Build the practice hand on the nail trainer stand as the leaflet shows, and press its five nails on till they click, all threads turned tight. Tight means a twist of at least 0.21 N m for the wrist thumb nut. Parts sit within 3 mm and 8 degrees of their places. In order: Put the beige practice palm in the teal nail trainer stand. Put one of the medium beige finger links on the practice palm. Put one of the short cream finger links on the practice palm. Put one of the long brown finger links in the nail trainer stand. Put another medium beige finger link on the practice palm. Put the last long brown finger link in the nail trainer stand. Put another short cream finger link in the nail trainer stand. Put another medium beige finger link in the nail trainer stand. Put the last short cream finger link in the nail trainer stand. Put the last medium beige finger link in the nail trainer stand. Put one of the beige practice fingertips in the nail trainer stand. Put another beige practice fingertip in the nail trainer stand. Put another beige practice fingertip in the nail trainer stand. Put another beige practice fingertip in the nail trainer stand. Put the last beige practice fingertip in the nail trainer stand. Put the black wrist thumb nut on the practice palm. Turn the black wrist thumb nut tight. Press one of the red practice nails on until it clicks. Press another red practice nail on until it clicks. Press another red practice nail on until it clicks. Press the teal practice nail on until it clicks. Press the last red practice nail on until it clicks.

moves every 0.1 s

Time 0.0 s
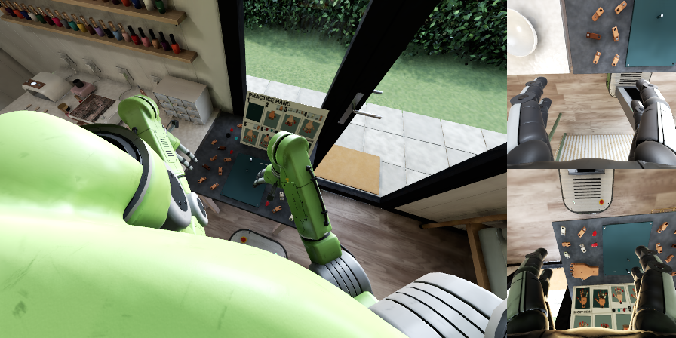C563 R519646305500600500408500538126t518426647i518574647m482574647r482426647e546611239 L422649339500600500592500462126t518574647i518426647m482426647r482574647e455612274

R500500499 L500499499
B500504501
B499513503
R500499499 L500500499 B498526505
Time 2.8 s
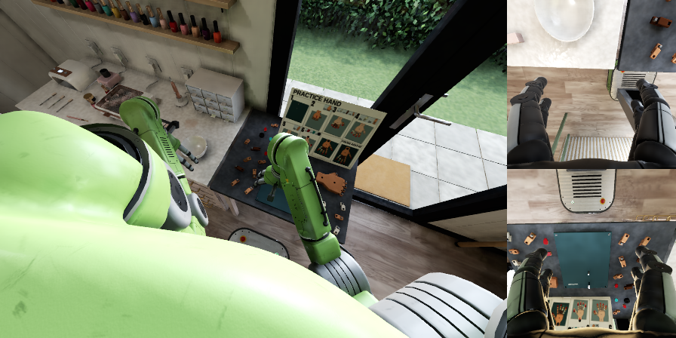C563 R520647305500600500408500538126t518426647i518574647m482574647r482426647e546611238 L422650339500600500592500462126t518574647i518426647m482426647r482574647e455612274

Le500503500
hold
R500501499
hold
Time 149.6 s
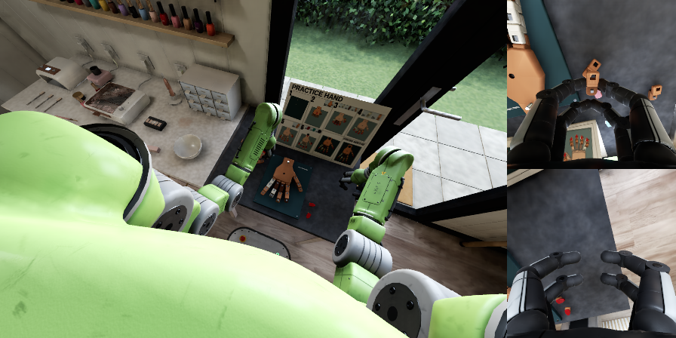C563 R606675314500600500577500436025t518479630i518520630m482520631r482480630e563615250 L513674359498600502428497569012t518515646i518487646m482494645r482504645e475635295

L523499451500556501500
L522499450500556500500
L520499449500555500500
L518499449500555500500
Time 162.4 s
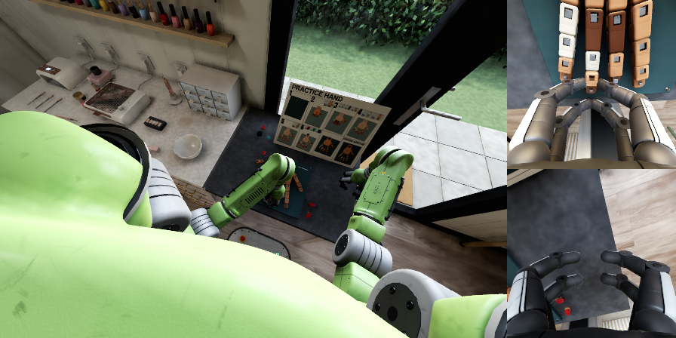C563 R606675315500600500577500436025t518479630i518520630m482520631r482480630e563615250 L516681305494599487588499453012t518513645i518486645m482496646r482505646e458630267

hold
hold
L499501499
L499503498500499500500t501485493i500523489m500524486r500476486
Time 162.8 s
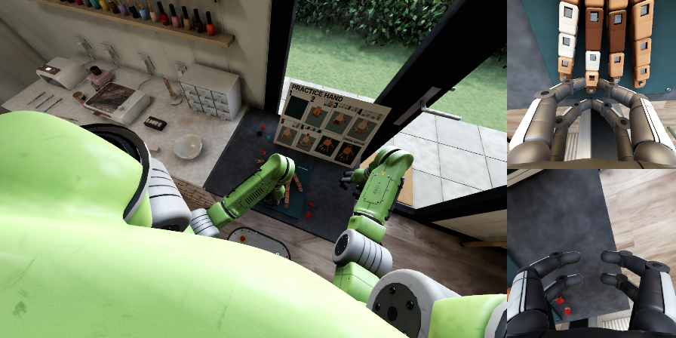C563 R606675315500600500577500436025t518479630i518520630m482520631r482480630e563615250 L516682304494599487588499453012t518513645i518486645m482496646r482505646e458630267

Lt500495498i500508497m500509496r500491496
Lt500501500i500499500m500499500r500501500
Li500499500m500499500r500501500
Lt500501500i500499500m500499500r500501500
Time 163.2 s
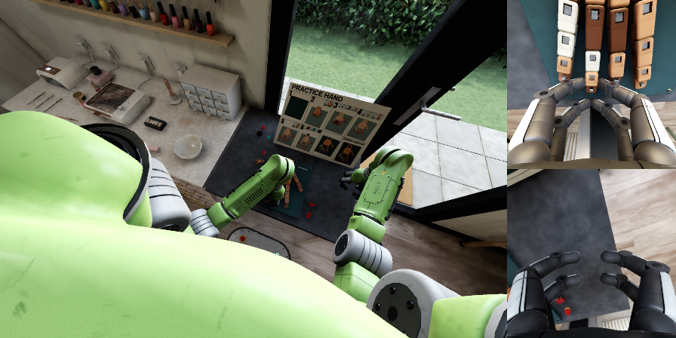C563 R606675315500600500577500436025t518479630i518520630m482520631r482480630e563615250 L516682304495599487589499454016t518515646i518484646m482493647r482507647e458630267

Lt500502500i500498500m500498500r500502500
Lt500505500i500496500m500494500r500506500
Lt500506500i500495500m500489500r500511500
Lt500503501i500497501m500490500
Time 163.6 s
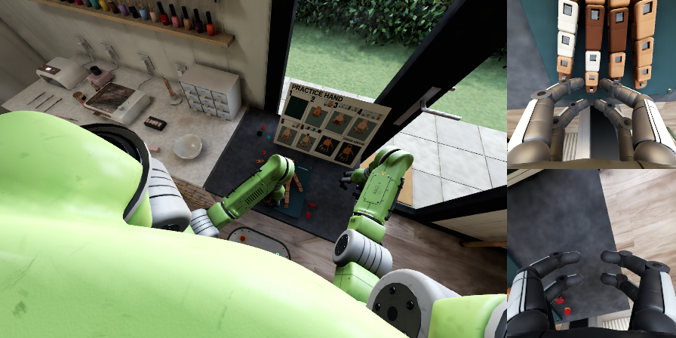C563 R606675315500600500577500436025t518479630i518520630m482520631r482480630e563615250 L516682304495599487589499454024t518520646i518480646m482488647r482513647e458630267

Lt500500501i500500501m500493500
Lt500498500i500502500
L499499500t500498500
L499498500
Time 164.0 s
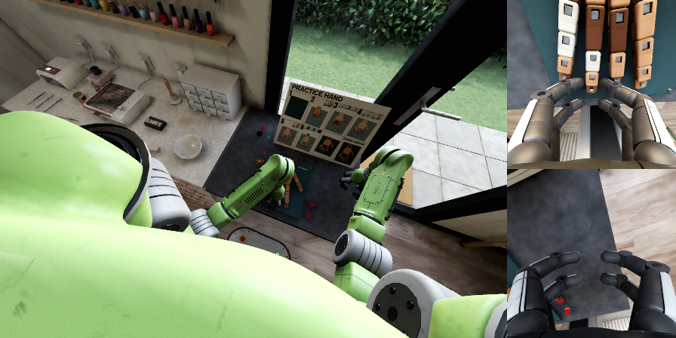C563 R606675315500600500577500436025t518479630i518520630m482520631r482480630e563615250 L516682304495599487589499454023t518519646i518481646m482481647r482519647e458630267

L499496500
L500494499
hold
hold
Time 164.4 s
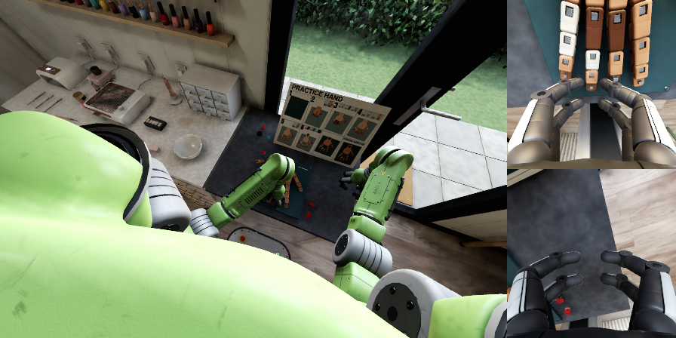C563 R606675315500600500577500436025t518479630i518520630m482520631r482480630e563615250 L516681304495599487589499454022t518519647i518481646m482481647r482519647e458629267

Le498492499
Le499493499
hold
hold
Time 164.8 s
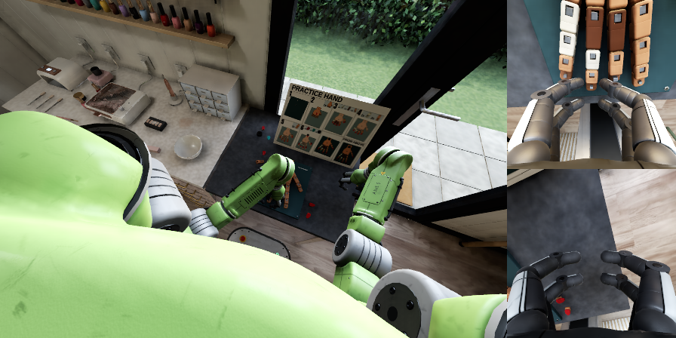C563 R606676315500600500577500436025t518479630i518520630m482520631r482480630e563615250 L516682304494599487589499454022t518519647i518481646m482481647r482519647e458628267

L499488502500496500500
L499478507500490500500
L498479517500476500500
L497489526499462500500t500503500i500498500m500497500r500503500
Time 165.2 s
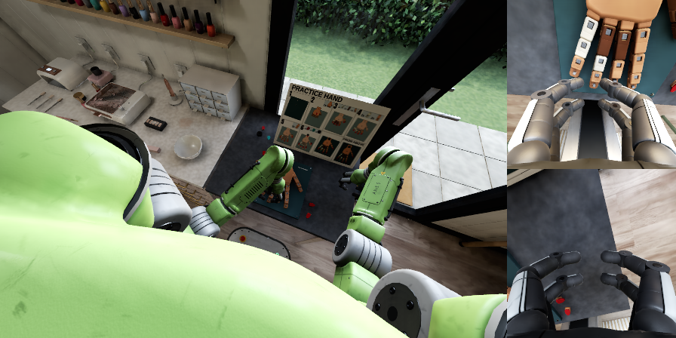C563 R606676315500600500577500436025t518479630i518520630m482520631r482480630e563615250 L516675309498599486597499476023t518519647i518481646m482481647r482519647e459626268

L497496534498451500500
L497499539497446500500m500498500r500502500
L497501543498444500500
L496501544498443500500
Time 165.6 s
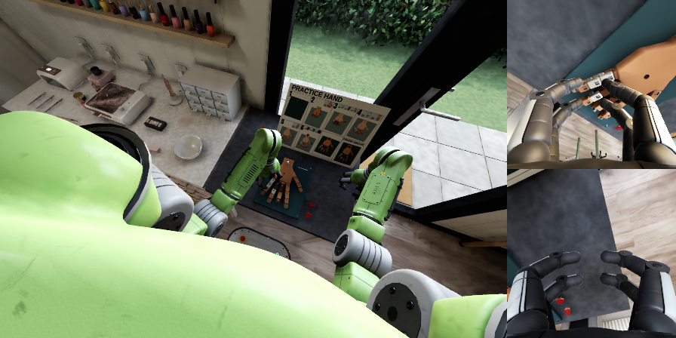C563 R606676314500600500577500436025t518479630i518520630m482520631r482480630e563615250 L515675326510598485586499550027t518522647i518479646m482479647r482521647e464630274

L495501545499443499500
L493501545499443499500
L492501545500444499500
L492501543500447498500
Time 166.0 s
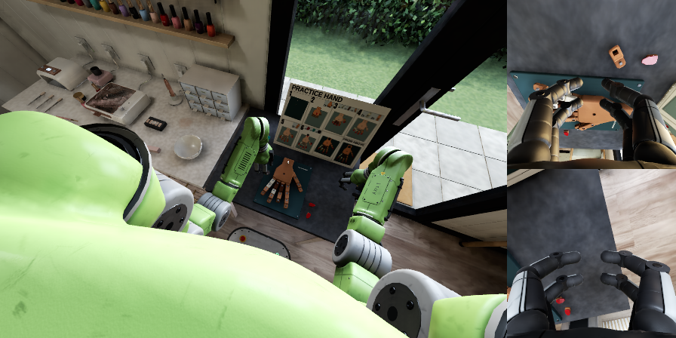C563 R606676314500600500577500436025t518479630i518520630m482520631r482480630e563615250 L513675345520598495524500597027t518522647i518479646m482479647r482521647e466635281

L492501538500453498500
L493502531501461498500
L495505521501473499500
L496507512501483500500
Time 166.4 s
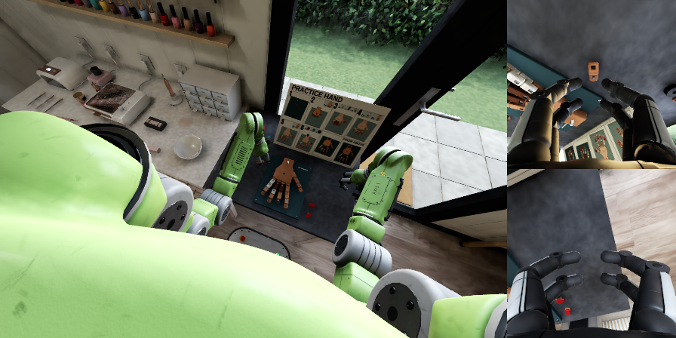C563 R606676314500600500577500436025t518479630i518520630m482520631r482480630e563615250 L511677357522597505476501597027t518522647i518479646m482479647r482521647e467637285

L498505505501492500500
hold
hold
L499500499500500500500
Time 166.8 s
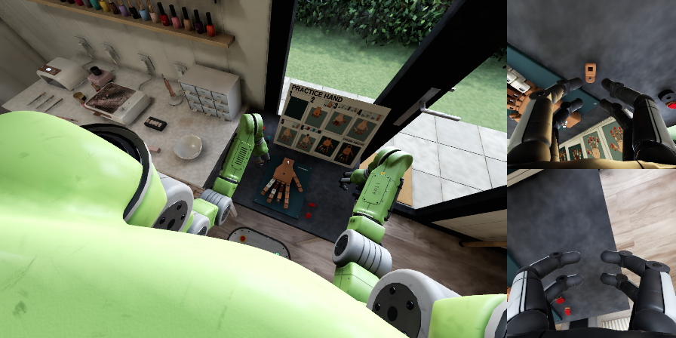C563 R606676314500600500577500436025t518479630i518520630m482520631r482480630e563615250 L511678358522597507471500596027t518522647i518479646m482479647r482521647e466637286

L499501499
L500507498
L501514497t500497500i500502500m500503500r500497500
L500516497t500495500i500505500m500505500r500494500
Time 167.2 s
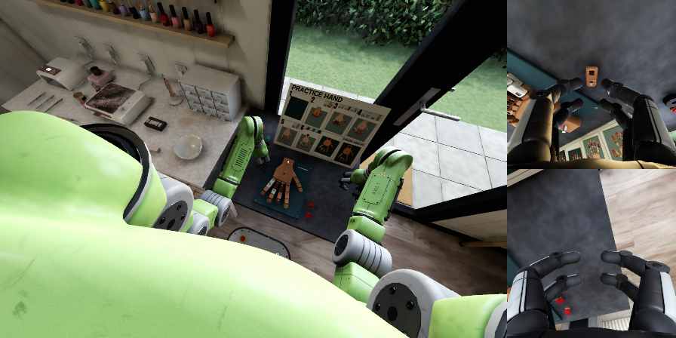C563 R606676314500600500577500436025t518479630i518520630m482520631r482480630e563615250 L511682357522597506471500596025t518520647i518480646m482480647r482520647e466638285

L500512498t500495500m500505500
L499506499t500495500i500505500m500505500r500494500
Lt500495500i500505500m500505500r500494500
L499500500t500495500i500505500m500505500r500494500
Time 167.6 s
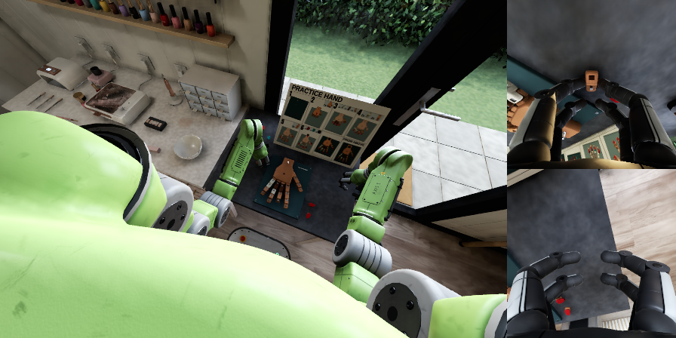C563 R606676314500600500577500436025t518479630i518520630m482520631r482480630e563615250 L511684357522597506471500596015t518515647i518484647m482486647r482513647e466639284

Lt501500500i500499500m500506500r500494500
Lm500506500r500494500
Lt500501499i500500499m500506499r500494499
Lm500506500
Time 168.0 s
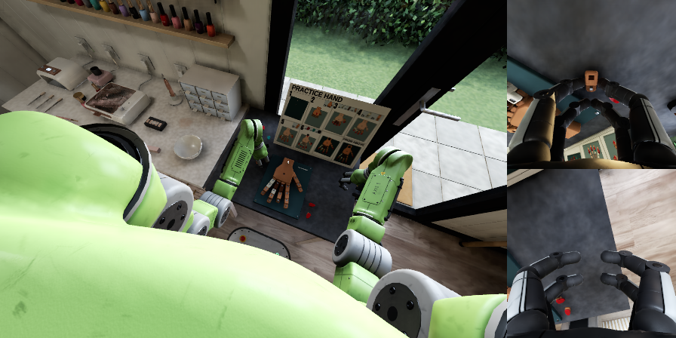C563 R606676314500600500577500436025t518479630i518520630m482520631r482480630e563615250 L511685357522597506471500596017t519516647i518483647m482492647r482507647e466639284

Lt500490496i500513495m500511494r500489494
Lt500482492i500525489m500522487r500478487
Lt500477489i500532483m500529480r500470480
Lm500528482
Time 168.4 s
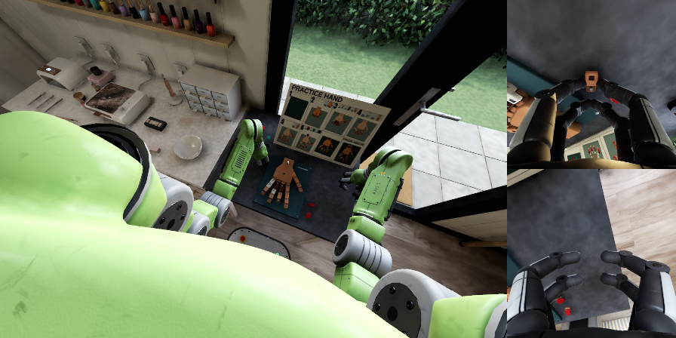C563 R606676314500600500577500436025t518479630i518520630m482520631r482480630e563615250 L511685357522597507471500596012t519513646i518485646m482495645r482505645e466639284

Lr500472482
L500497499
L500487497500502500500
L501477493500506500500
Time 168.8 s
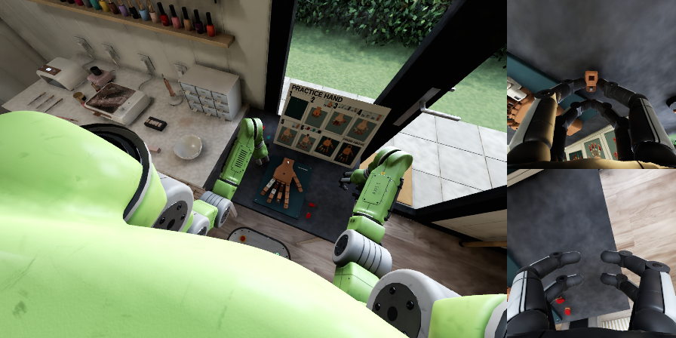C563 R606676314500600500577500436025t518479630i518520630m482520631r482480630e563615250 L511681356522597506473500596012t519513646i518485646m482495645r482505645e466638284

L506475480500520500500
L511480465500535500500
L514489452500547500500
L514494446500554500500
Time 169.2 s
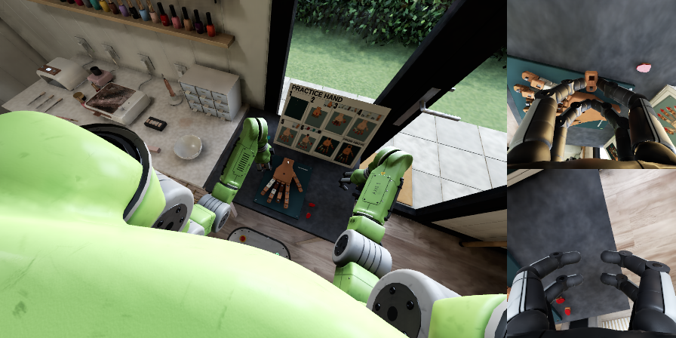C563 R606676314500600500577500436025t518479630i518520630m482520631r482480630e563615250 L515675341522597496524499597012t519513646i518485646m482495645r482505645e466637281

L514498444500557500500
L513498444499557500500
L512499445499557500500
L511499447499557500500
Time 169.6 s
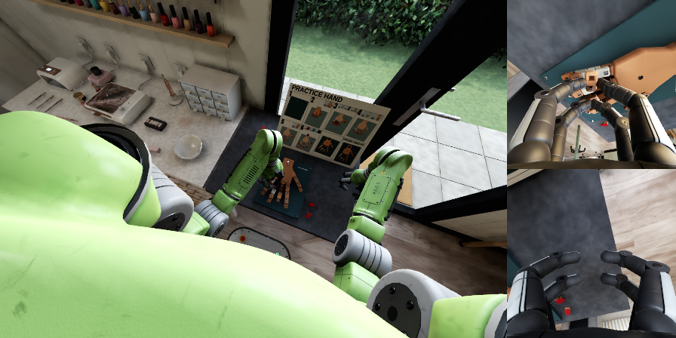C563 R606676314500600500577500436025t518479630i518520630m482520631r482480630e563615250 L520674319512598482586499550012t519513646i518485646m482495645r482505645e464633274

L510499449500555500500
L509499452500553500500
L507502458499546500500
L505506467499537500500
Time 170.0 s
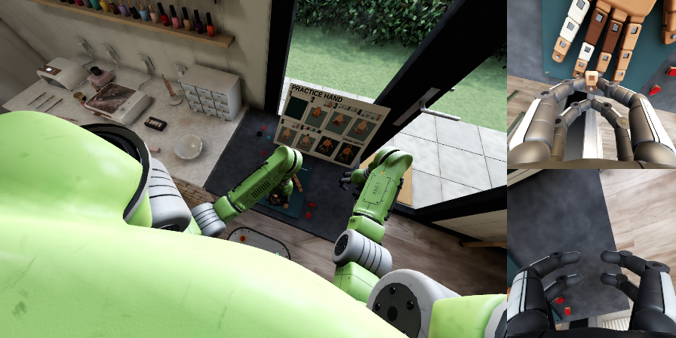C563 R606676315500600500577500436025t518479630i518520630m482520631r482480630e563615250 L523674301496598479598500483012t519513646i518485646m482495645r482505645e463627271

L503511480499524499500
L501514490499512499500
L500510497
hold
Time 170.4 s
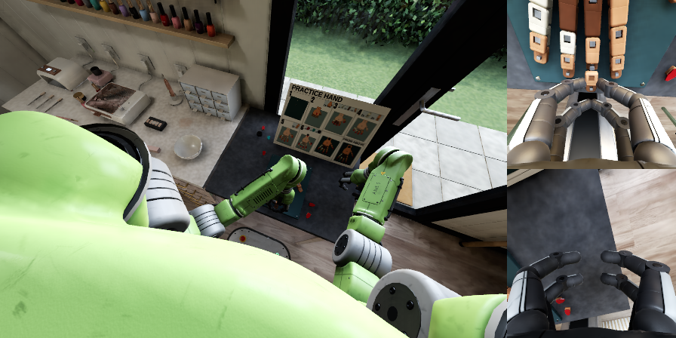C563 R606676315500600500577500436025t518479630i518520630m482520631r482480630e563615250 L524679297494598479594499467012t519513646i518485646m482495645r482505645e463628270

hold
hold
L500502500
L501504501499500500500
L500505502
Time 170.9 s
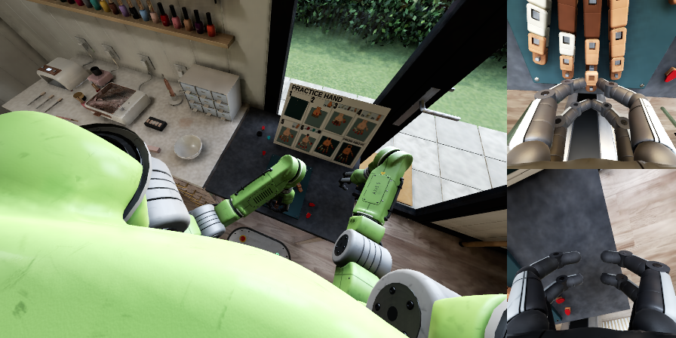C563 R606676315500600500577500436025t518479630i518520630m482520631r482480630e563615250 L524680297494597478594499467012t519513646i518485646m482495645r482505645e463629270

L500503502
L500502502
hold
L500501500
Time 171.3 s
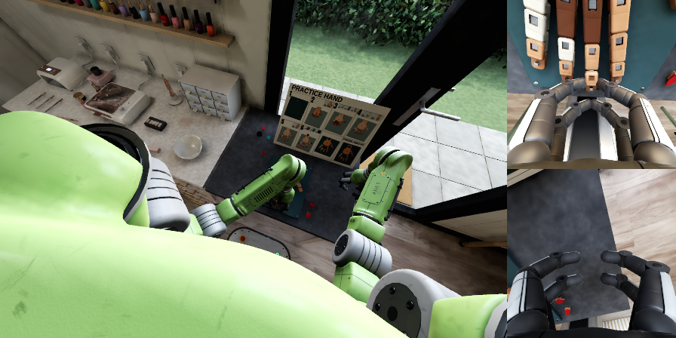C563 R606676314500600500577500436025t518479630i518520630m482520631r482480630e563615250 L524681298494597478594499467012t519513646i518485646m482495645r482505645e464629270

hold
L500501499
L499501499
hold
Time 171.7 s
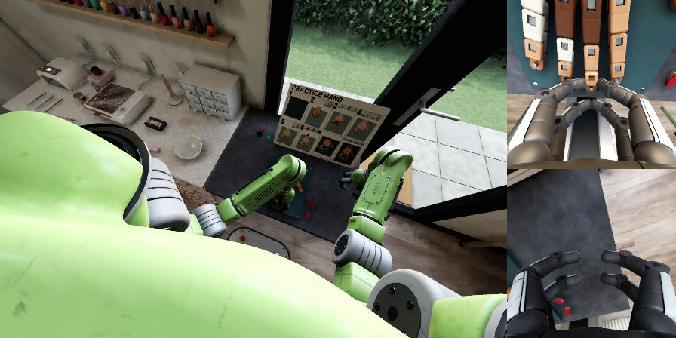C563 R606676314500600500577500436025t518479630i518520630m482520631r482480630e563615250 L525681298494597478594499467012t519513646i518485646m482495645r482505645e464629271

hold
hold
L499501500500501500500
L499502500500501501500t500483493i500524489m500521488r500478488
Lt500494498i500509497m500508497r500492497
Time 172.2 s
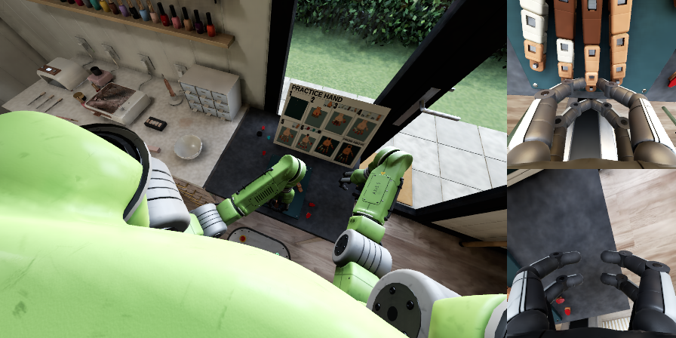C563 R606676315500600500577500436025t519479630i518520630m482520631r482480630e563615250 L524682298493597478594499466012t519513646i518485646m482495645r482505645e464629271

Lt500501500i500499500m500499500r500501500
Lt500501500i500499500m500499500
Lt500501499i500499499m500499499r500501499
Lt500502499i500498499m500498499r500502499
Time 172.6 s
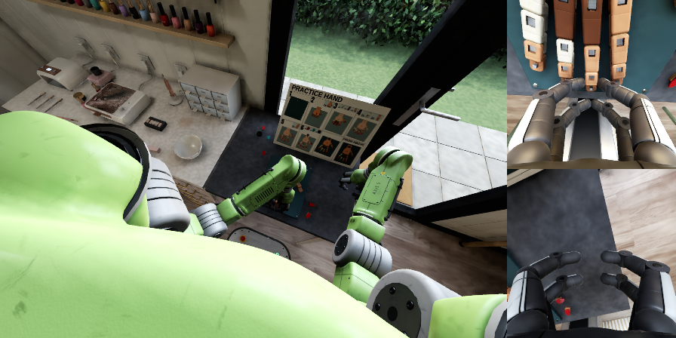C563 R606676315500600500577500436025t518479630i518520630m482520631r482480630e563615250 L524682298493597478594499466017t519516646i518483646m482492646r482507645e464629271

Lt500505500i500495500m500494500r500506500
Lm500490501r500511501
Li500497501m500491501
Lt500500501i500500501m500494501
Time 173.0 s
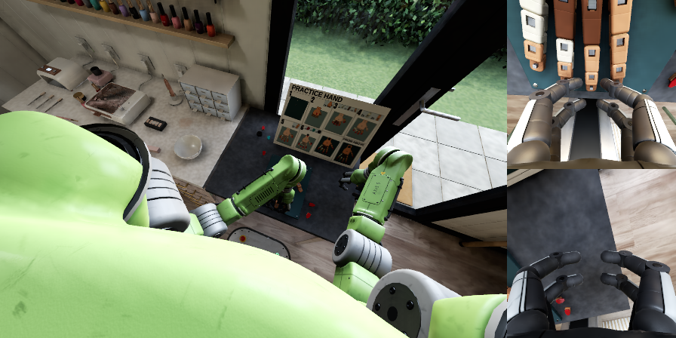C563 R606676315500600500577500436025t518479630i518520630m482520631r482480630e563615250 L524682298493597478594499466026t519520646i518479646m482483646r482517646e464629271

Lt500499500r500503500
Lt500499500m500498500
L499498499i500502500r500501500
L499496499
L499494499
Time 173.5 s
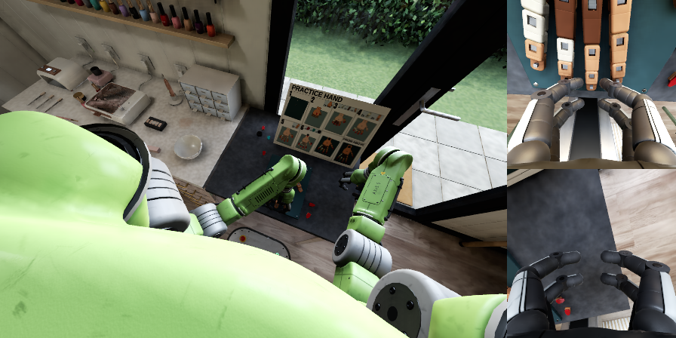C563 R606676314500600500577500436025t518479630i518520630m482520631r482480630e563615250 L524681298493597478594499466023t519519647i518480647m482481646r482519646e464629271

hold
L500498500
hold
hold
R495500499500510500500 L499488503500496500500
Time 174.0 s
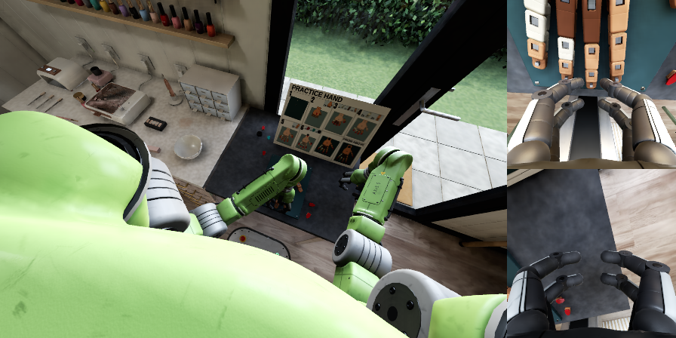C563 R606676315500600500577500436025t518479630i518520630m482520631r482480630e563615250 L524680298493597478594499466023t519519647i518481647m482481646r482519646e464629271

R490500499500521501500 L499478507500489499500
R484500498500532501500 L499479516501476499500
R482500499500540502500 L498489526502462500500t500503500i500497500m500497500r500503500e500496503
R480501499500547502500 L498496535502451501500
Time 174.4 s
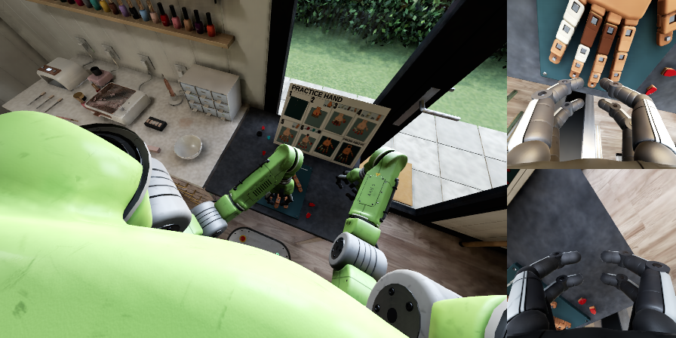C563 R600677314499600500545501411025t518479630i518520630m482520631r482480630e561617248 L525674305500598478600499497024t519520647i518480647m482480646r482519646e464627272

R479501500501552502500 L498499539502446501500r500503500
R479502500501555502500 L498501542503443501500t500504500i500496500m500496500r500505500
R481502500501555502500 L498500543503443502500t500503500m500497500r500503500
R483501499502555502500 L497500545503443503500t500505500i500494500m500495500r500505500
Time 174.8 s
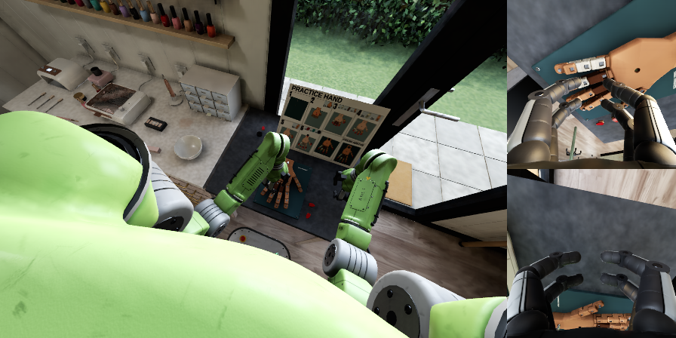C563 R592678315498600503471502404025t518479630i518520630m482520631r482480630e558622245 L524674322513598487572500569033t519524647i518476647m482476646r482524646e466632275

R484501498502555501500 L497500546502443503500i500496500m500496500
R485501497502555501500 L495501546502443503500
R486502496502555501500 L493501547501443503500
R487502495502555500500 L492501547501443503500
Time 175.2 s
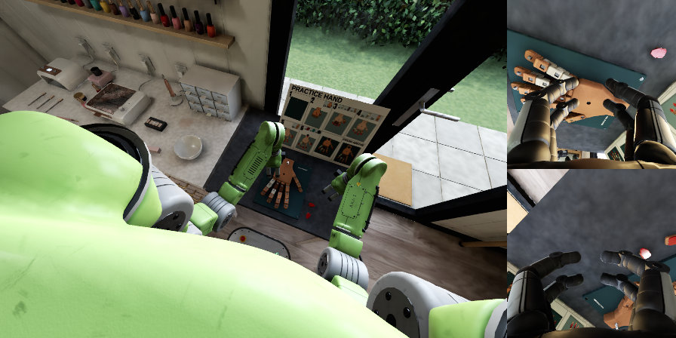C563 R586678314501600507412504452025t518479630i518520630m482520631r482480630e554627240 L523675342514599500500500600040t519528647i518472647m482472646r482527646e470634283

R488502494502555500500 L491500548500442503500
R488502492502555499500 L489500547499443503500
R487501491502555499500 L487500546499443502500
R487501490501555499500 L486500545499443502500
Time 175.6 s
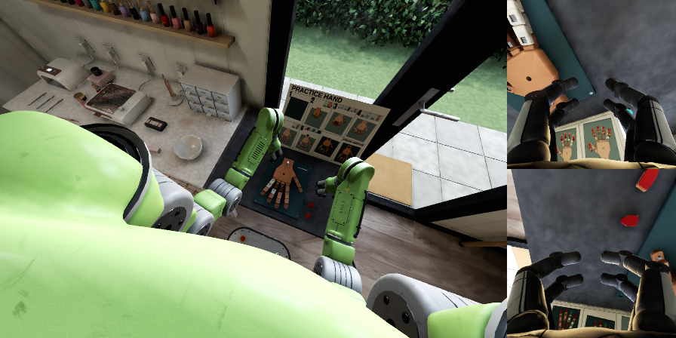C563 R582679311508599507404506528025t519479630i518520630m482520631r482480630e551631235 L518675362507600507427501569040t519528647i518472647m482472646r482527646e475633294

R487501489501555499500 L485500544498443502500
R486502488501555498500 L485500542498443501500
R485502486500554498500 L484500541498443500500
R484502486500553498500 L484500539498443500500
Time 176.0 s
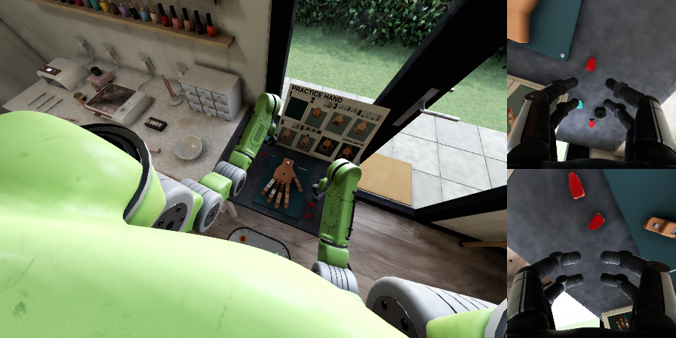C563 R576680306514599500452507587025t518479630i518520630m482520631r482480630e550633232 L512676380500600505400500494040t519528647i518472647m482472646r482527646e479627308

R484502486499551499500 L484500537498443499500
R485502488499544499500 L485500534499444499500
R487503489499536499500 L486500532499446498500
R491505492499525499500 L489501527500453498500
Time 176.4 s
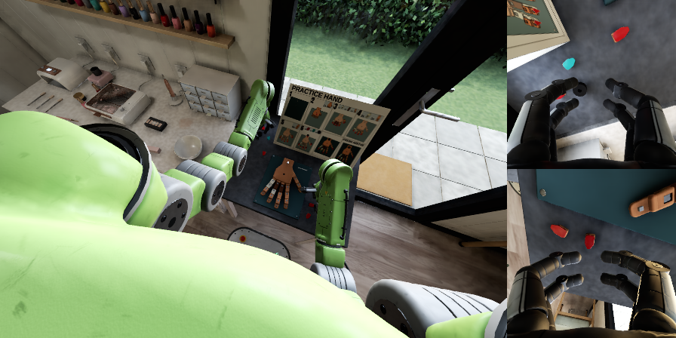C563 R570681301513599490513508599025t518479630i518520630m482520631r482480630e550634232 L506676394498600501434499425040t519528647i518472647m482472646r482527646e479618322

R494507495499516500500 L491502522500461498500
R497505497500508500500 L495505514500473499500
R499502498 L497506508501482499500
L499505502
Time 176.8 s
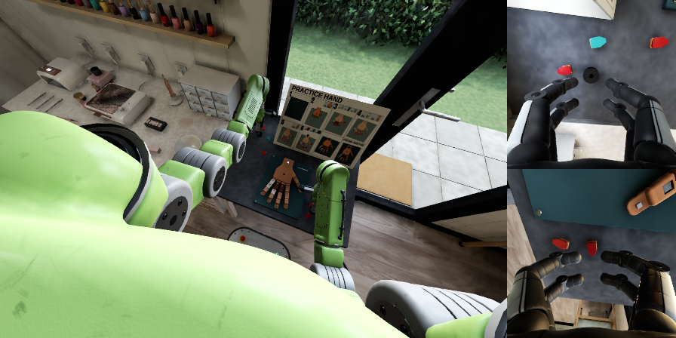C563 R569683299511599488528508596025t518479630i518520630m482520631r482480630e550635232 L503679401500600499471499404040t519528647i518472647m482472646r482527646e479613328

L499501500501497499500
hold
hold
hold
hold
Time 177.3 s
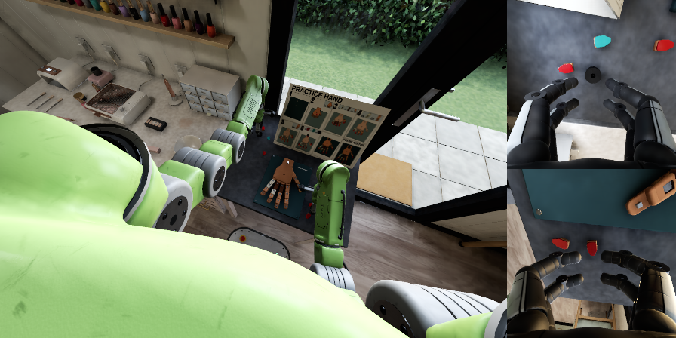C563 R569683299511599488528508596025t518479630i518520630m482520631r482480630e550635232 L503679402500600500474500403040t519528647i518472647m482472646r482527646e479613328

hold
R501500499
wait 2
L500499499
hold
Re500505503 L500502498e501507502
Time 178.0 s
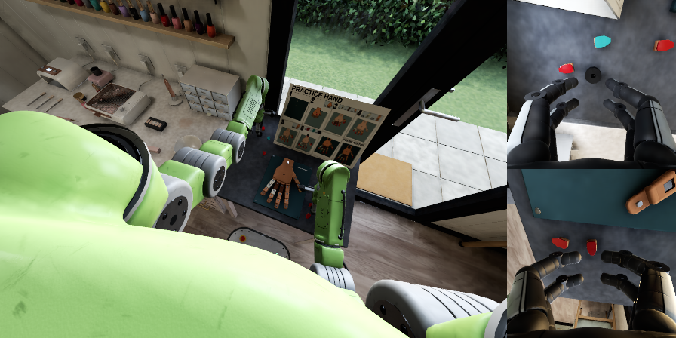C563 R569683299511599488528508596025t518479630i518520630m482520631r482480630e550635232 L503679402500600500474500403040t519528647i518472647m482472646r482527646e479613328

L500509497
L500514497
L500514498
L500514498t500495500i500506500m500505500r500495500
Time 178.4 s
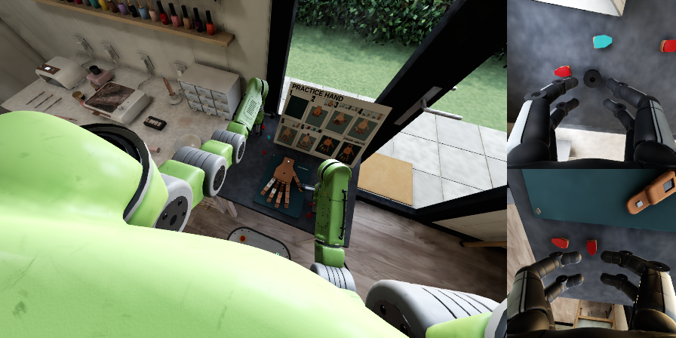C563 R569681299511599488528508596025t518479630i518520630m482520631r482480630e550635232 L503682401500600500474500403040t519528647i518472647m482472646r482527646e479613328

L500511498m500510500r500491500
L500506498t500495500i500506500m500505500r500496500
Lt500495500i500506500m500505500r500496500
Lt500495500m500503500r500497500
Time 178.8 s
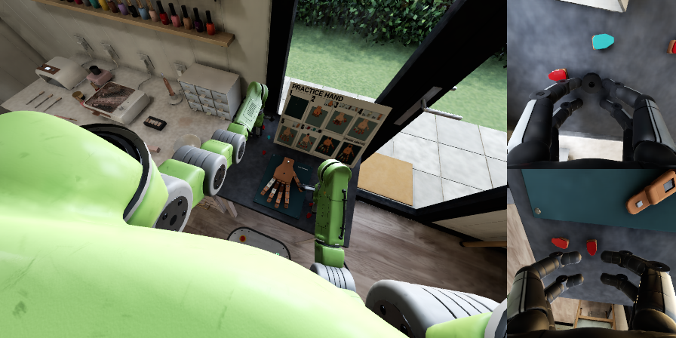C563 R569681299511599488528508596025t518479630i518520630m482520631r482480630e550635232 L504686401500600500474500403027t519522647i518479647m482479646r482521646e479614328

Lt500494498i500510497m500510497r500490497
Lt500486494i500521491m500520492r500480492
Lt500482492i500528487m500525488r500475489
Lt500485493i500524489m500515493r500485493
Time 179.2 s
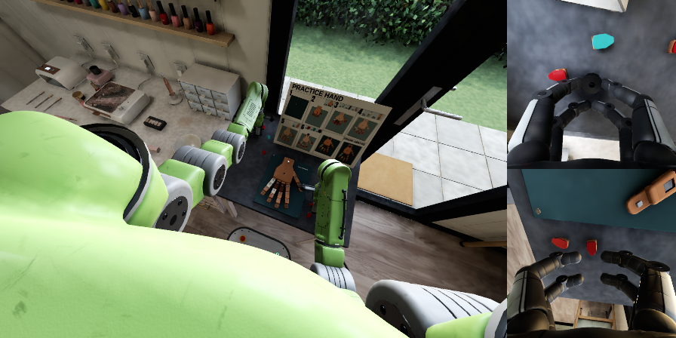C563 R569681299511599488528508596025t518479630i518520630m482520631r482480630e550635232 L503686401500600500474500403022t519519646i518481646m482494641r482506641e479614328

Lt500485494i500522491m500508497r500492497
L500499499t500487496i500519493m500505499r500495499
Lt500488496i500518493m500504499r500496499
Lt500489497i500517494m500503499r500497499
Lt500491497i500514496m500501500r500499500
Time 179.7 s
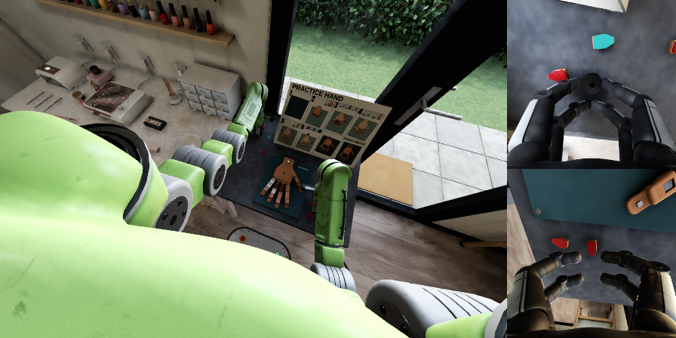C563 R569681299511599488528508596025t518479630i518520630m482520631r482480630e550635232 L504686401500600500474500403023t519520646i518481646m482494642r482506642e479613328

Lt500492498i500512497m500499501r500501501
L500492499t500494499i500508498m500496502r500504502
L500480499t500495499i500507498m500495502r500505502
L505471491t500496499i500505499m500494502r500506502
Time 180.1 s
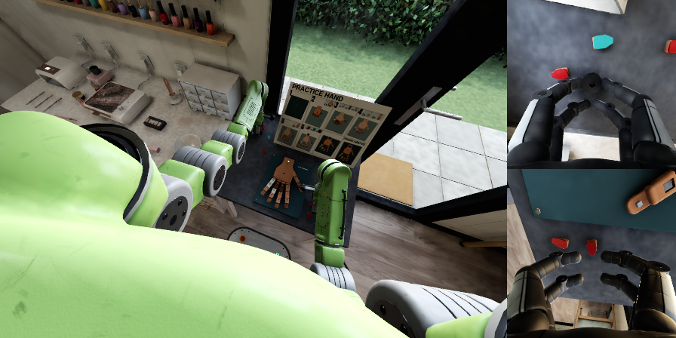C563 R569682299511599488528508596025t518479630i518520630m482520631r482480630e550635232 L504682401501600500474501403024t519520647i518481647m482491644r482510644e479614328

L513470478t500497498i500504498m500495501r500505501
L524476464499501501500t500497499i500504499m500496501r500504501
L532485453t500498499i500503499m500497501r500503501
L537494446t500495499i500507498m500502500r500499500
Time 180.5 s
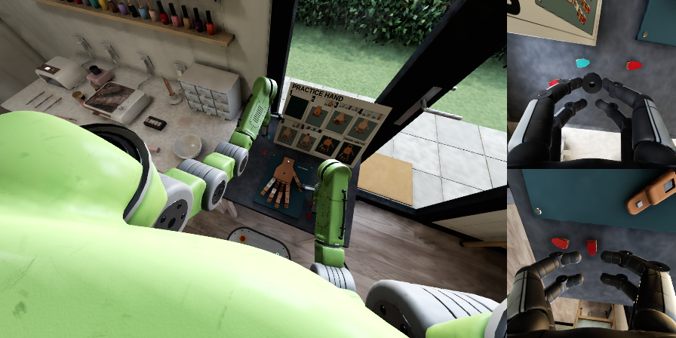C563 R569681299511599488528509596025t518479630i518520630m482520631r482480630e550635232 L512672389500600501473501404025t519521647i518480647m482485646r482515646e481621318

L538498443t500492498i500511497m500507498r500494498
L538498444t500492497i500512496m500507497
L536498446t500493498i500511497
L533499451t500494498i500509497m500499500r500501500
